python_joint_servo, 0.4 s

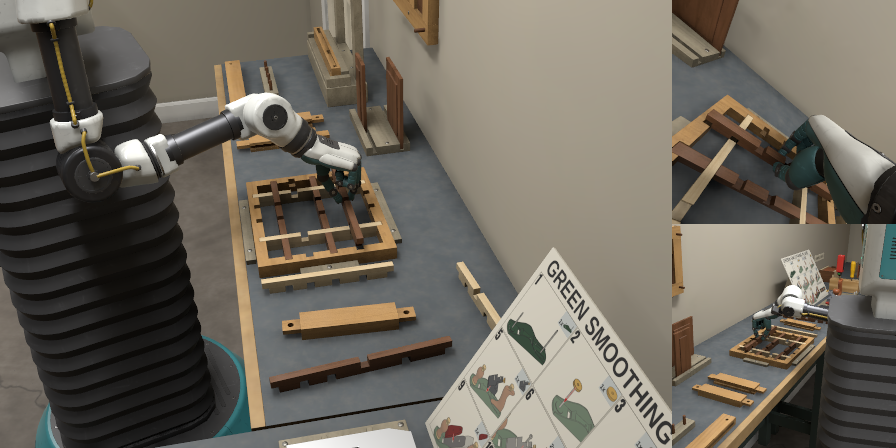R joints -9 12 109 -6 -59 22, 415 -322 46, 10 -7 -99, 96 -27 11, 1, tips 15 34 124, 16 56 125, 6 45 63, -10 43 56, -21 40 53. Torso joints 443. Base. Camera -85 -1451 797, 33 77 -55, 91 -42 -5
arm.servo_j([-0.158, 0.201, 1.900, -0.108, -1.034, 0.386])
arm.gripper.move(0.001)
arm.move_thumb(0.015, 0.034, 0.124)
arm.move_index(0.016, 0.056, 0.125)
arm.move_middle(0.006, 0.045, 0.063)
arm.move_ring(-0.010, 0.043, 0.056)
arm.move_little(-0.021, 0.040, 0.053)
torso.move(0.443)
base.move(0.000, 0.000, 0.000)

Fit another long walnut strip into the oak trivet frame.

arm.servo_j([-0.159, 0.193, 1.870, -0.117, -1.003, 0.388])
arm.gripper.move(0.000)
arm.move_thumb(0.016, 0.046, 0.120)
arm.move_index(0.018, 0.046, 0.121)
arm.move_middle(0.006, 0.045, 0.062)
arm.move_ring(-0.011, 0.042, 0.056)
arm.move_little(-0.021, 0.041, 0.053)
